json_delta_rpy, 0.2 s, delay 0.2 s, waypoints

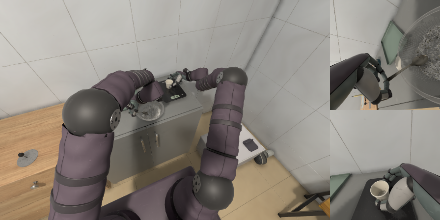R 743 -369 47, 18 72 -67, 97 -24 0, 40, tips 15 12 140, 24 68 140, 6 66 141, -9 32 67, -22 32 60. L 558 -34 83, -10 53 -84, -98 -20 0, 0, tips 17 -31 122, 17 -49 123, 7 -36 69, -9 -35 60, -22 -34 54. Camera 44 -33 692, 58 -25 -77, -39 -92 0

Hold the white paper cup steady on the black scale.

{"right": {"position": {"x": -0.2, "y": -0.1, "z": 0.3}, "rotation": {"roll": 0.2, "pitch": -0.2, "yaw": 0.0}, "grip": 0.33, "thumb": {"thumb_x": -0.1, "thumb_y": 2.1, "thumb_z": -0.1}, "index": {"index_x": -0.1, "index_y": 0.4, "index_z": 0.7}, "middle": {"middle_x": 0.0, "middle_y": -1.3, "middle_z": -0.4}, "ring": {"ring_x": 0.0, "ring_y": 0.0, "ring_z": 1.3}, "little": {"little_x": 0.0, "little_y": 0.0, "little_z": -0.1}}, "left": {"position": {"x": 0.5, "y": -4.1, "z": -3.7}, "rotation": {"roll": -1.7, "pitch": -0.3, "yaw": 0.0}, "thumb": {"thumb_x": 0.9, "thumb_y": -2.4, "thumb_z": -0.5}, "index": {"index_x": 0.4, "index_y": 2.0, "index_z": -2.4}, "middle": {"middle_x": 0.0, "middle_y": -0.1, "middle_z": 0.1}, "ring": {"ring_x": 0.0, "ring_y": 0.0, "ring_z": -0.1}, "little": {"little_x": 0.0, "little_y": 0.0, "little_z": -0.1}}}
